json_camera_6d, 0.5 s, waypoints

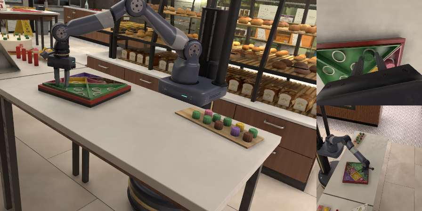R -431 -101 1223, -10 92 37, -96 -18 20, 35. Base. Camera 1269, 11 -93 -36
{"arm": {"position": [-0.431, -0.101, 1.223], "rotation": [-0.254, 0.335, -0.908, -0.962, -0.184, 0.201], "gripper": 0.035}, "base": [0.000, 0.000, 0.000]}

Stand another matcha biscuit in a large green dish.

{"arm": {"position": [-0.431, -0.100, 1.224], "rotation": [-0.254, 0.335, -0.907, -0.962, -0.184, 0.201], "gripper": 0.043}, "base": [0.000, 0.000, 0.000]}
